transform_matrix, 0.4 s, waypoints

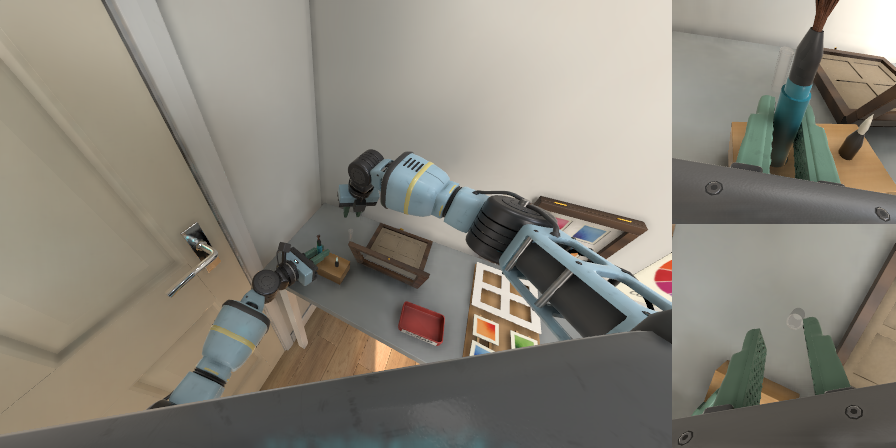R 643 -137 140, 29 7 -96, 0 -100 -8, 30. L 560 -31 66, 61 -77 -18, -79 -62 2, 16. Base. Head -8 45. Camera 115 -11 629, 70 -10 -71, -14 -99 0
right matrix: 0.958 -0.002 0.287 0.643 -0.024 -0.997 0.072 -0.137 0.286 -0.076 -0.955 0.140; gripper: 0.030
left matrix: 0.124 -0.785 0.606 0.560 -0.132 -0.619 -0.774 -0.031 0.983 0.016 -0.181 0.066; gripper: 0.016
base: 0.000 0.000 0.000
head: -0.139 0.785

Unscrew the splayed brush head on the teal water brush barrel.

right matrix: 0.727 -0.658 0.194 0.626 -0.673 -0.740 0.010 -0.119 0.137 -0.138 -0.981 0.180
left matrix: 0.124 -0.785 0.607 0.560 -0.133 -0.619 -0.774 -0.032 0.983 0.016 -0.181 0.066; gripper: 0.008
